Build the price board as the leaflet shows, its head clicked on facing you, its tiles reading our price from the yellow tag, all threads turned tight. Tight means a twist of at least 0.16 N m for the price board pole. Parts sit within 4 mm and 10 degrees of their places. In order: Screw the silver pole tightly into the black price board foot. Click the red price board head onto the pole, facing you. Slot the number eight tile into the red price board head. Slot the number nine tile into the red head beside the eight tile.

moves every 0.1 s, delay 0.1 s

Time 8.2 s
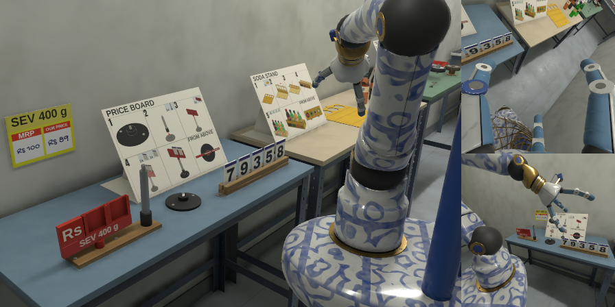C521 R577568545520564574597499476142t500418647i571541647m429541647e563514419

hold
B502500495
B507500483
B514500468
B520500454
B525499442
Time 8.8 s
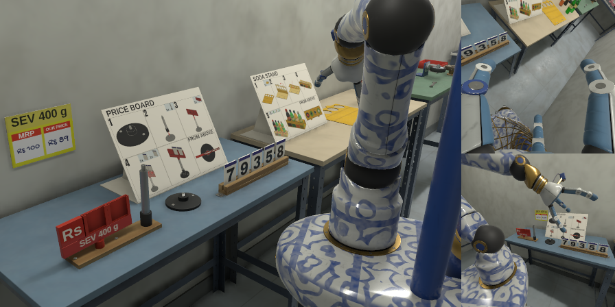C521 R579568547525564572595499469142t500418647i571541647m429541647e558514421

B528499434
B530499431
B530499431
B527499437
B523499447
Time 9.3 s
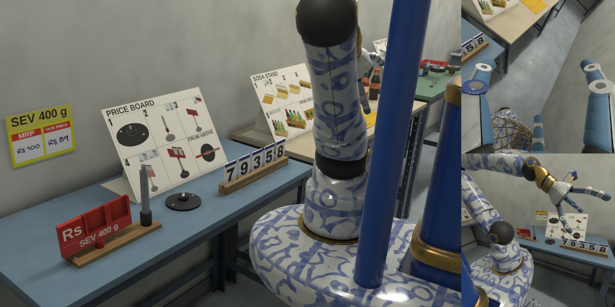C521 R587568552542564564585498447142t500418647i571541647m429541647e536514435

B517499460
B511500475
hold
hold
hold
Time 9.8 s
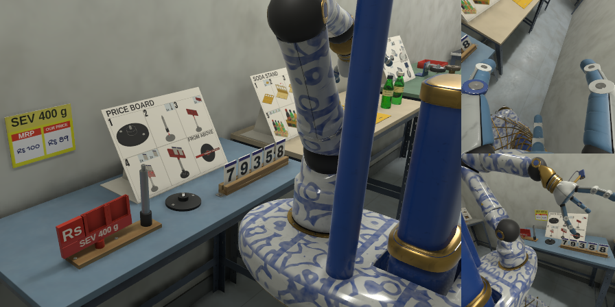C521 R590568554548564560579498438142t500418647i571541647m429541647e526514444

hold
hold
hold
R491501498497496498500t500501500i499500500m501500500
R479501497493491495500t500507500i494497500m506497500
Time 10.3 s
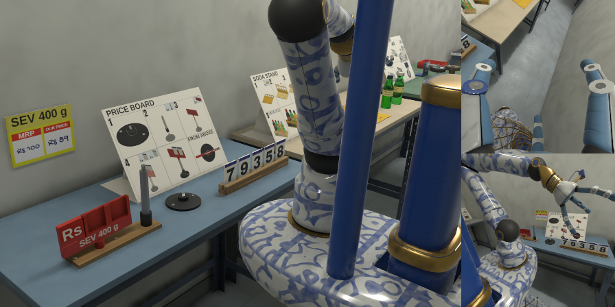C521 R590568554548565560579498439142t500418647i571541647m429541647e526514444

R469502495488485491500t500512500i490494500m510494500
R464503494485481489500t500511500i491494500m509494500
R462503493483477487500t500509499i491495499m509495499e514504485
R461503493481474486500t500506500i491495500m509495500e509503489
R462502494481472486500t500505500i490495500m510495500e504503494
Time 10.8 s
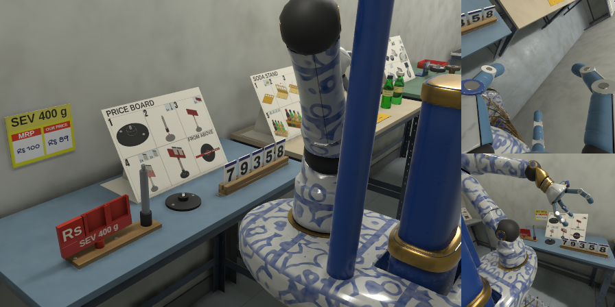C521 R572570551542571557591469472117t500433647i557533647m443533647e530517436

R463502495482471486500t500505500i490494500m510494500e501502496
R465503495482470487500t500507500i490494500m510494500e501501498
R467503495483470487500t500508500i490494500m510494500e500500500
R468503495484469487500t500508500i490494500m510494500e500500501
R469502495484469487500t500508500i490494500m510494500e499499502
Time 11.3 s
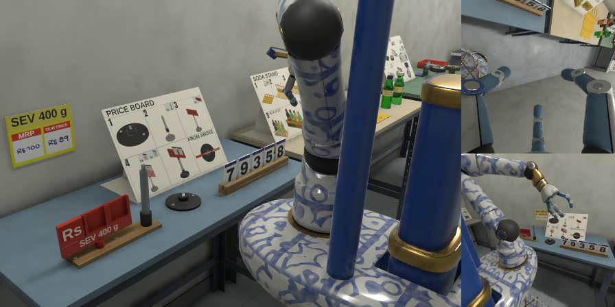C521 R553571548532579553577446534087t500443647i543525647m457525647e530519434

R470502496485469487500t500508500i490494500m510494500e498498504
R471502496486468487500t500508500i495497500m505497500e498498504
R472502496486467488500t500511500i496498500m504498500e502496505
R472502496487468488500t500512500e503495506
R472502496488467488500t500506499i490494497m510494497e499497506
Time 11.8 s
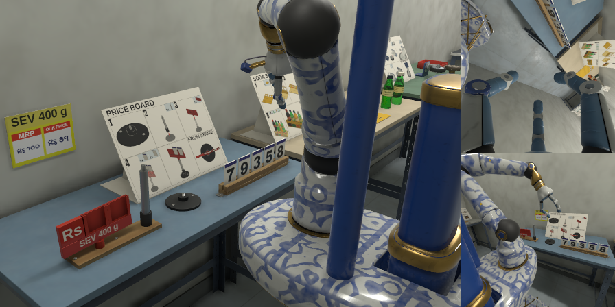C521 R537573545523586546528449581063t500457647i533519647m468519647e529518435

R472503496488467489500t500501500i499500500m501500500e501496507
R473502496489467489500t500502500e501495508
R474502496489467489500m496502501e502494508
R474502496490466490500t500502500i502501500e503494509
R473502496490466490500e503494510
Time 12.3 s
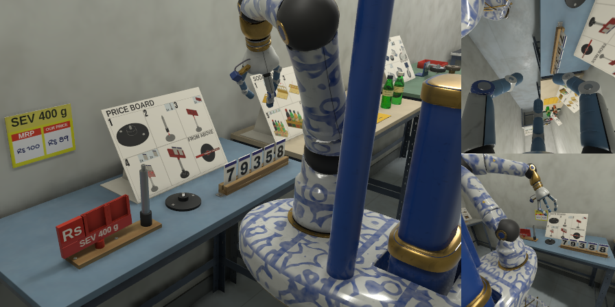C521 R522574543515591539463468587056t500463647i531518647m469518647e529516438

R474502496491466490500e505492512
R474502496492466491500e517486517
R474502496492466491500
R474502496492466491500
R473502496493465492500
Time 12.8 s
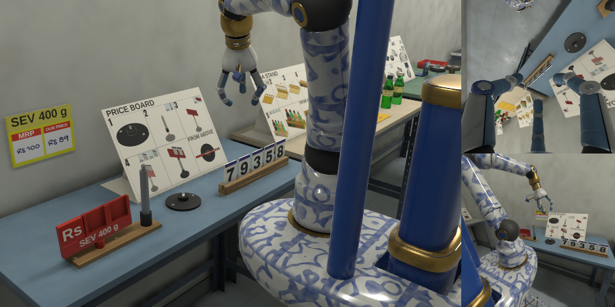C521 R507575540510594532413492549056t500463647i531518646m469518647e535510446

R473502496493465493500
R473502496493465493500e511490529
R473502496493465493500
R473502495494465493500
R472502495495465494500
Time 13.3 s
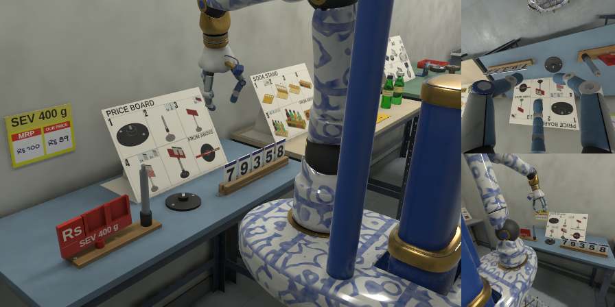C521 R492576538505597524402509485056t500463647i531518646m469518647e543504462

R471502496495465495500
R470502496494465495500
R470502496494465496500
R469503496495464496500
R468503495495464496500e494509553
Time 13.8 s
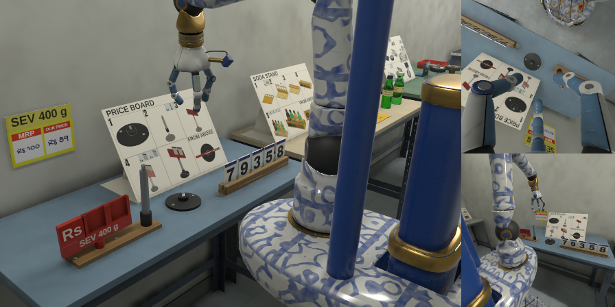C521 R476578536502599515434513426056t500463647i531518646m469518647e546502486

R467503495495465497500e489514552
R466504495495465498500
R464507494495464498500
R463514494495464499500
R464521495496465499500
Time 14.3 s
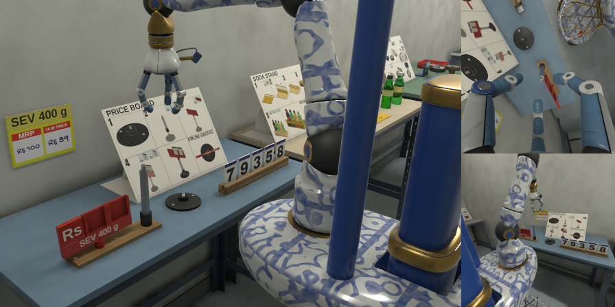C521 R457581532501600506496506400056t500463647i531518646m469518647e538511513

R471528496496469500500
R478533497496474500500
R486533498498483501500
R492529499499493501500
R498521500500499501500
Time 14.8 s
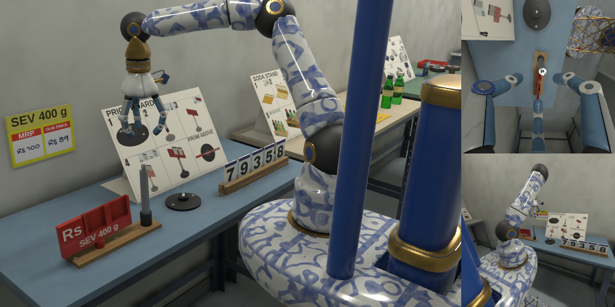C521 R444597530501600500542499409056t500463647i531518646m469518647e525523527

R500515500
R500507500
hold
hold
hold
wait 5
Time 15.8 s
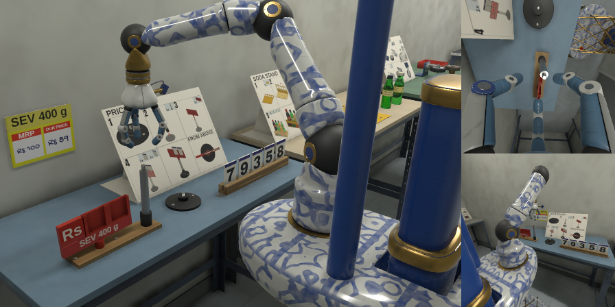C521 R444602530500600500542500409056t500463647i531518646m469518647e524525529

hold
R502509497
R503519493e500504505
R503525491
R503527491
R503529493
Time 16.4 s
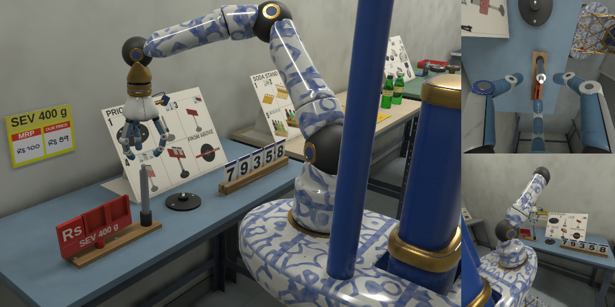C521 R445611527500600500542500409056t500463647i531518646m469518647e524526530

R502530496
R501529498
R500526499
R500520500
R500515500
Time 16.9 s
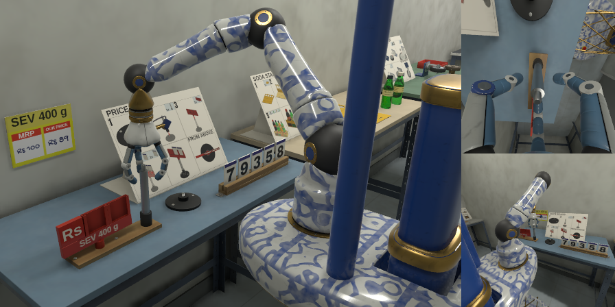C521 R446626525500600500542500409056t500463647i531518646m469518647e520531533

R501508500
hold
hold
hold
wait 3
R499499501
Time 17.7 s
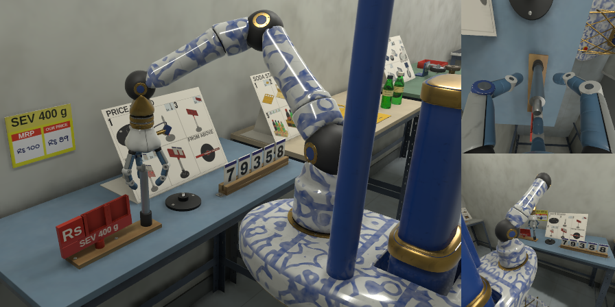C521 R446629526500600500542500409056t500463647i531518646m469518647e519532534

hold
R500500500
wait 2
Rt500505500i496497500m504498500
hold
Rt500505500m504498500
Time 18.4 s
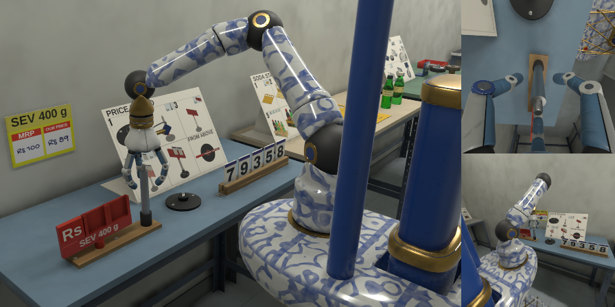C521 R446629526500600500542500409055t500464647i531518646m469518647e519532534

Rt500505500i496498500m504497500
Rt500505500i496498500m504497500
Rt500505500i496498500m504498500
Rt500505500i496498500m505498500
Rt500505500i496498500m504498500
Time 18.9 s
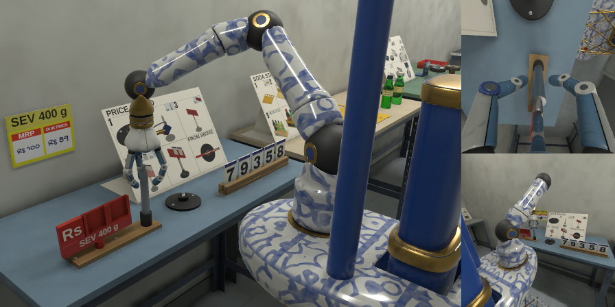C521 R446629526500600500542500409039t500473647i524514646m476514647e519532534

Rt500505500i496498500m504497500
Rt500505500i496498500m504497500
Rt500505500i496498500m504497500
Rt500505500i496497500m505498500
Rt500505500i496497500m505498500
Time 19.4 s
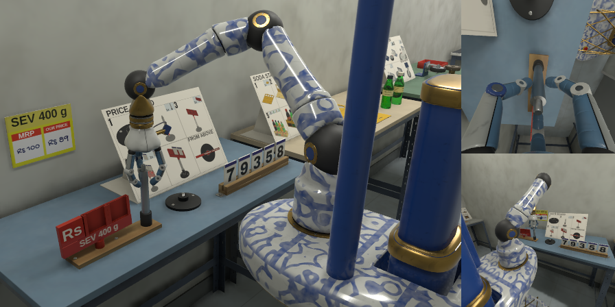C521 R446629526500600500542500409025t500481647i519511647m482510647e519532534

Rt500505500i496497500m505498500
Rt500499500i496498500m500499500
Rt500503498i496498498m505497497
Rt500509495i490494494m511493493
Rt500513494i487493492m516491491
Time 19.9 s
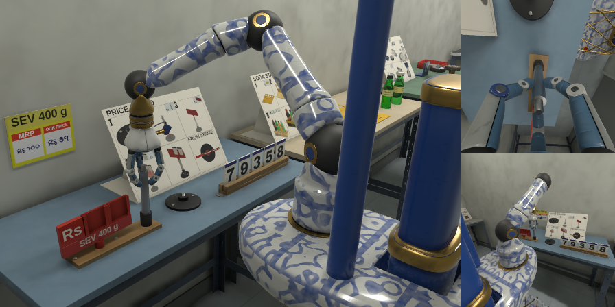C521 R446629526500600500542500409019t500483647i515509647m484509647e519532534

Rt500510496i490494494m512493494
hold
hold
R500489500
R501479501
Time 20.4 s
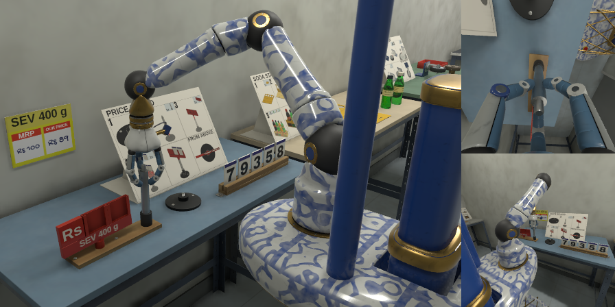C521 R446629526500600500542500409017t500485646i515508646m485509646e519532534

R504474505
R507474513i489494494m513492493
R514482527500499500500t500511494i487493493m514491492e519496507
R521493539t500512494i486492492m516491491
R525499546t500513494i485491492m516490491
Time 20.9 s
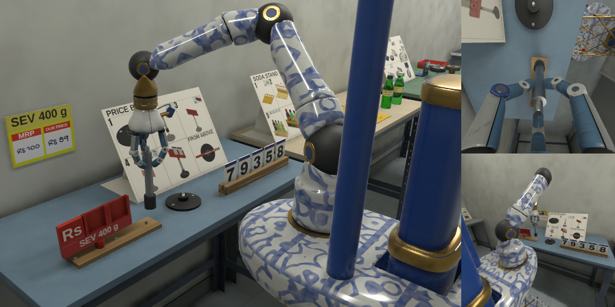C521 R449617532500600500543500409017t500485646i515508646m485509646e526528533

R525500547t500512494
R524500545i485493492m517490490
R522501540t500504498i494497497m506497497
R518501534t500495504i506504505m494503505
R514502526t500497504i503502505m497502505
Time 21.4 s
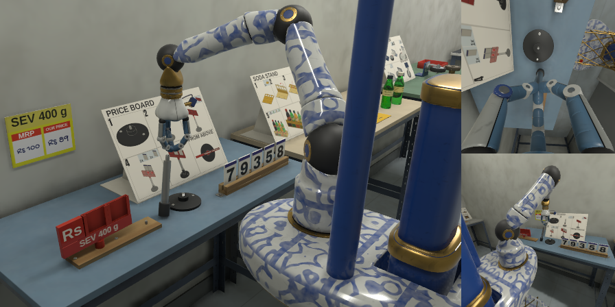C521 R462617556500600500543500410000t500493643i507503642m494504642e538529539

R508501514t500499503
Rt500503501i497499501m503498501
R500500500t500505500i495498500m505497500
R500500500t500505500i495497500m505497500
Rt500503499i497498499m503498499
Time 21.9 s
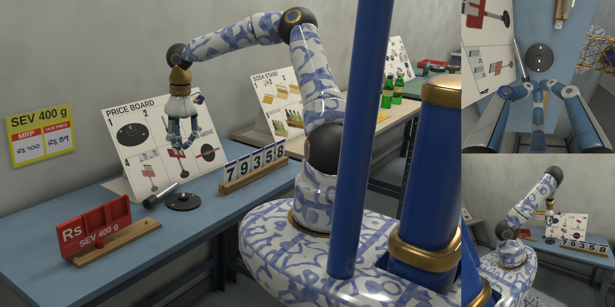C521 R466618563500600500543500410001t500492647i508505647m492504647e540530541

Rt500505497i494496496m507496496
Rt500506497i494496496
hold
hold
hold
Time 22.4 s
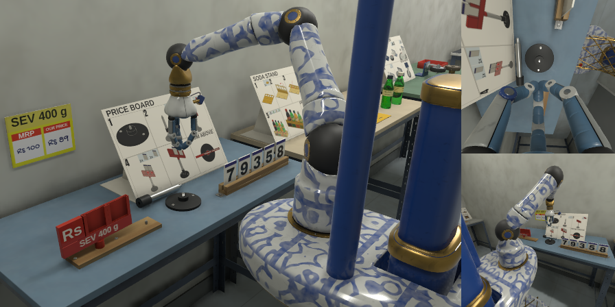C521 R466618563500600500543500410000t500493647i507504647m494504647e540530541

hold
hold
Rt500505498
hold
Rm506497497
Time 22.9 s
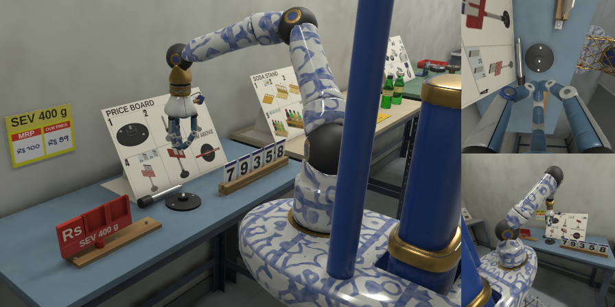C521 R466618563500600500543500410000t500493647i507504647m494504647e540530541

R498502501500504500500t500499498i499499498m501499498
R496504502500510500500t500487500i509505500m490506500
R493507503499517500500t500479500i517510500m482511500
R492508503499522501500t500479500i518511500m481511500
R491509504500527501500
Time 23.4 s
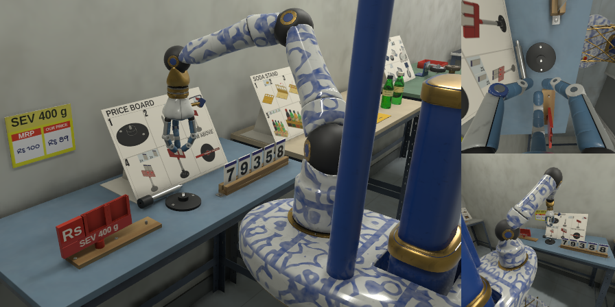C521 R464620564500600499525499403025t500478647i517510647m483511647e538531541

R491509504500532500500t500495499i506503500m494503499
R491509504499534500500t500499500
R492508503499534500500
R492507504500534500500
R492508503500534500500
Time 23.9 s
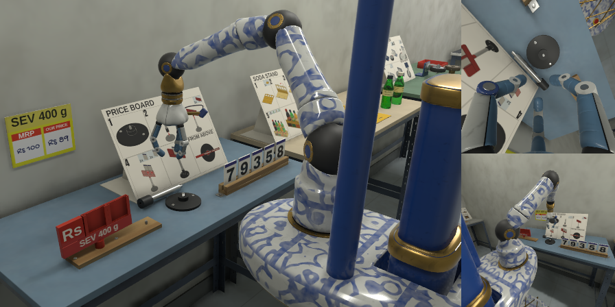C521 R459625566499600498465498406044t500470647i526515646m474515646e531532540

R492508503499534500500
R493507503499534500500e491504500
R493507503499534500500
R493508503499533500500
R492508503499534500500
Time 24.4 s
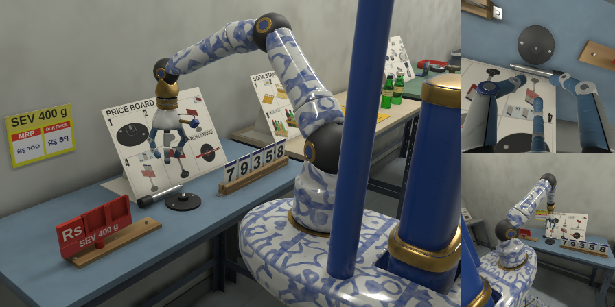C521 R455629568499600498416498446044t500470647i526515646m474515646e525534539

R493508503499534500500
R494509503499534500500
R494510503499534499500
R494511502499534499500
R495512502499534500500
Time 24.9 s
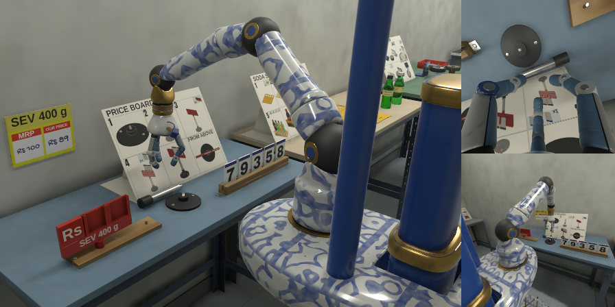C521 R451634569498600497400499508044t500470647i526515646m474515646e518536537

R496513502499532500500
R497513502499529499500
R498516501500522499500
R499518500500514500500
R500517500500508500500
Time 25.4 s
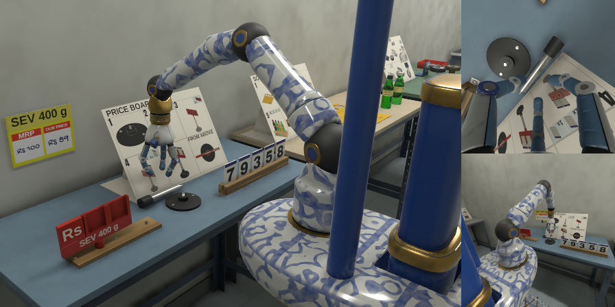C521 R450642570498600497417500556044t500470647i526515646m474515646e512539536

R500514500
R500508500
hold
hold
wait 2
R500501500
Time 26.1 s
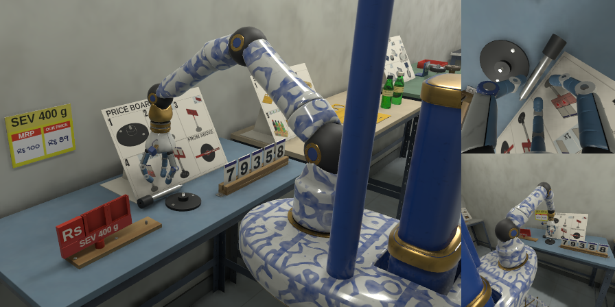C521 R450647570498600497420500560044t500470647i526515646m474515646e511542537

R500503500
R500505500
R500505500
R500505500
R500505500
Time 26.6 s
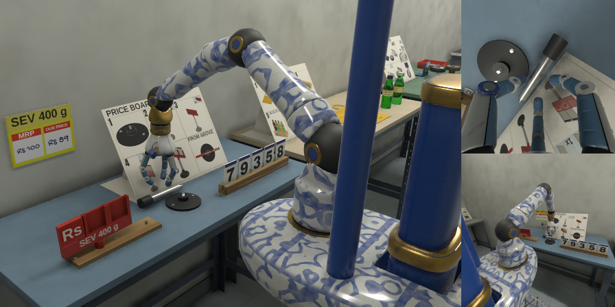C521 R450650570498600497420500560044t500470647i526515646m474515646e510543537

R499506500500501500500
R499506500
R500505500
R500505500
R500506500e502504503
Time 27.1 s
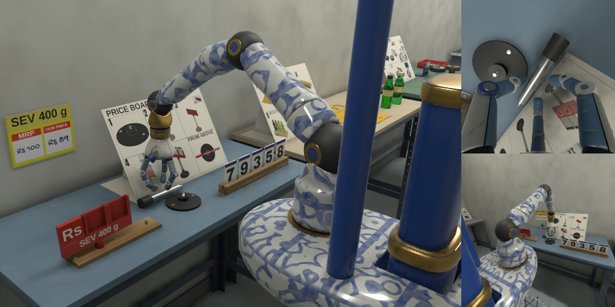C521 R449653570498600497420500560044t500470647i526515646m474515646e509545538

R500506500
R500505500
R500505500
R500506500
R500506500
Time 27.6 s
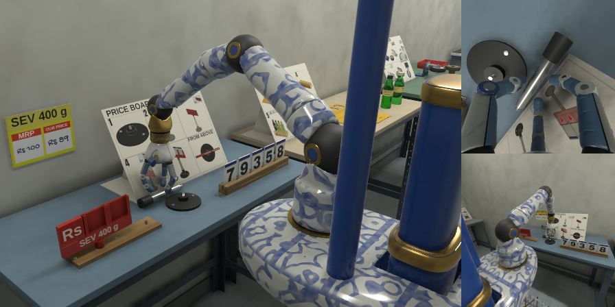C521 R449656570498600497420500560044t500470647i526515646m474515646e509547539

R500506500
R500505500
R500505500
R500505500
R500504500m500500501
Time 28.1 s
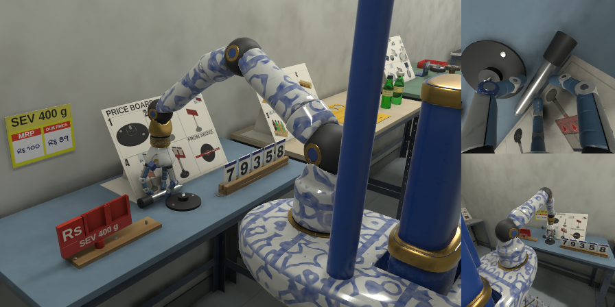C521 R449659570498600497420500560044t500470647i526515646m474515646e508549539

hold
R500500500
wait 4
Rt500501500
Rt500503500i498499500m503499500
Rt500505500i496498500m505498500
Rt500505500m505498500
Rt500505500i496498500m505497500
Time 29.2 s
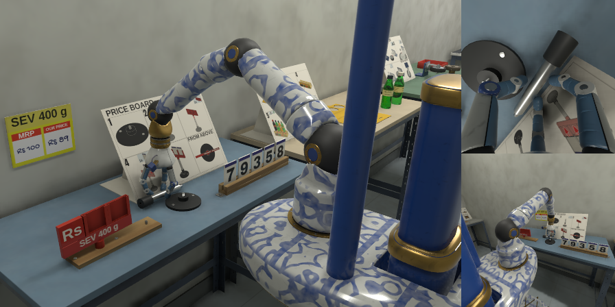C521 R449659570498600497420500560039t500473647i524514646m476514647e508549539

Rt500505500i496498500m505497500
Rt500505500i496498500m505497500
Rt500500499i496497500m505497500
Rt500499499i496497500m506496499
Ri495497500m506495499
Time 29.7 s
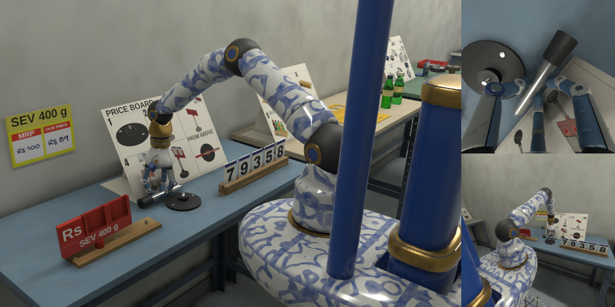C521 R449659570498600497420500560028t500477647i519512647m482511648e508549539

Ri495497500m506496499
Ri495497499m505496499
Rt500501500i495496499m506496499
Rt500501500i495496499m505496499
Ri495496500m505496499
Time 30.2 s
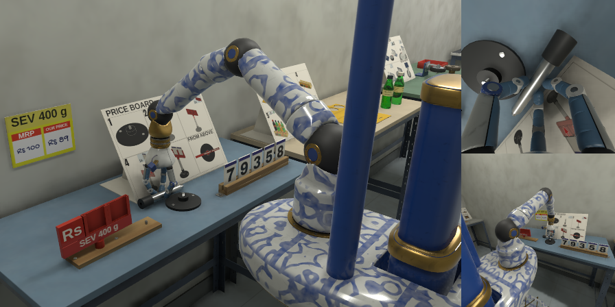C521 R449659570498600497420500560022t500474647i514509647m488508647e508549539

Ri495496499m506495499
Ri495496499
Ri494495499m502498499
hold
Rm503497498
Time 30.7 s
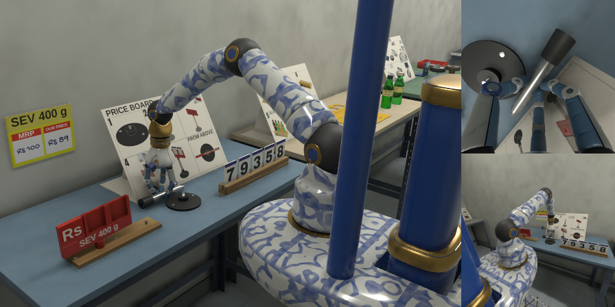C521 R449659570498600497420500560017t500473647i509507648m492506648e508549539

Rt500509497i491493494m511492494
Rt500515494i484489488m518488488
Rt500520491i480486483m521486484
Ri481487485
Rt500519492
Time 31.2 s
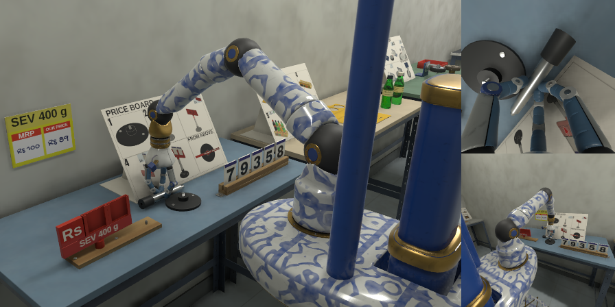C521 R449659570498600497420500560011t500474647i506505646m495505646e508549539

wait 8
R501500499
hold
R500501499
hold
hold
R497498496
R494495493
